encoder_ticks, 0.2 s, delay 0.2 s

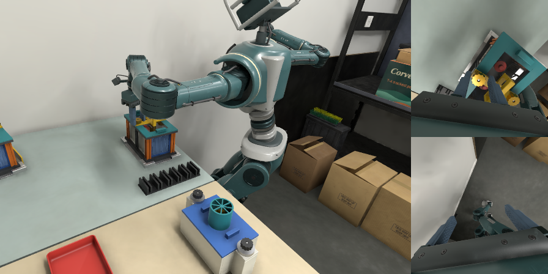R joints 89 143 -67 137 -73 104 -104, 101 -469 217, 0 0 -100, -98 -18 0, 110. L joints 99 75 -97 124 -87 89 -140, 362 311 140, 1 -1 -100, -15 -99 1, 38. Torso joints 379. Base. Camera -188 1073 613, 30 -82 -49, -91 -39 11
3057,3677,1281,3606,1216,3229,865,110,3179,2906,939,3458,1057,3064,452,38,379,0,0,2048

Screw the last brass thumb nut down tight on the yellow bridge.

3057,3678,1282,3607,1216,3229,864,110,3208,2921,968,3466,1095,3114,447,38,379,0,0,2048
